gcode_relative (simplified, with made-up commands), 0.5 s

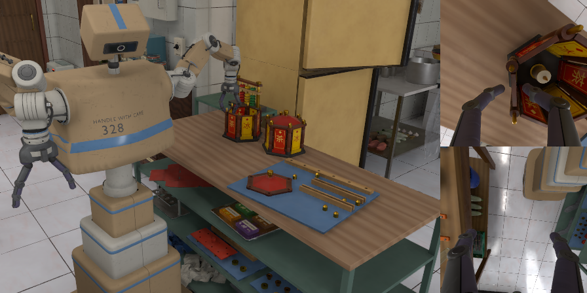R 289 -372 243, 0 0 -100, 0 100 0, 126, tips 0 -74 146, 0 74 147. L -171 737 126, -1 0 -100, 88 47 -1, 30, tips 0 24 146, 0 -23 147. Base. Camera 1324 -717 790, -68 63 -38, 68 73 1

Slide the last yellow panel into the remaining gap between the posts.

T1 G91 G1 X-0.3 Y-0.2 Z0.0
T2 G91 G1 X22.3 Y8.4 Z32.3 A0.0 B-0.2 C13.7 S30.1
